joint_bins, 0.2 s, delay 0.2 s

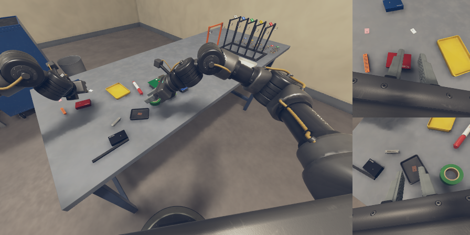R joints 80 22 -68 99 -59 -8 -91, 576 44 120, 25 73 -63, 95 -32 0, 29. L joints 87 47 -80 100 -74 -47 -38, 690 371 106, 75 21 -63, 21 -97 -7, 28. Torso joints 645. Camera 127 -11 488, 65 -9 -75, -14 -99 0

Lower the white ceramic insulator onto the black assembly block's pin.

128 128 128 128 128 128 128 66 124 105 124 78 144 125 125 65 128
